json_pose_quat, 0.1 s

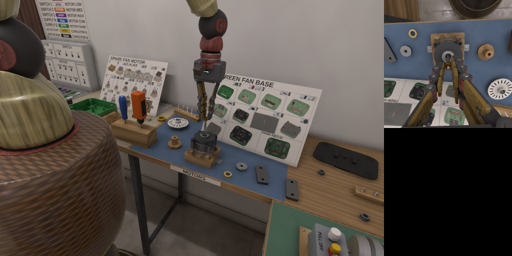R 382 -330 190, 0 1 -100, 11 99 1, 13. Base. Camera -242 -489 484, 83 28 -48, 33 -94 3
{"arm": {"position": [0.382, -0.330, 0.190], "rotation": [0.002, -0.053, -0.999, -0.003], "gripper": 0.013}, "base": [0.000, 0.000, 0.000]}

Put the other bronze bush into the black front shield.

{"arm": {"position": [0.383, -0.330, 0.170], "rotation": [0.001, -0.053, -0.999, -0.002], "gripper": 0.008}}
